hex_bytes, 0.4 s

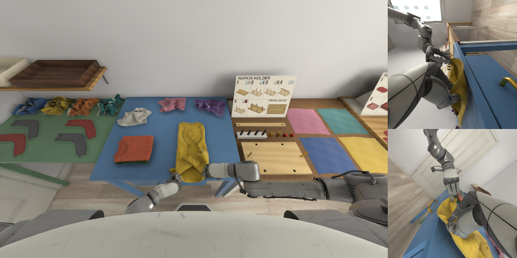R 62 701 207, -37 91 21, -93 -37 -1, 0, tips 17 43 133, 18 59 134, 7 48 67, -11 47 60. L -96 702 205, 7 53 84, -98 19 -4, 0, tips 17 -41 134, 18 -57 135, 7 -49 67, -11 -46 61. Base. Head 0 54. Camera 1529, 0 81 59, 100 0 0

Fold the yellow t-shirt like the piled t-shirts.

8137E581B7D4814802FFF800800800800800800800800800800800800813809800800800800FFF800800800800800800800800800800800800800800800800800
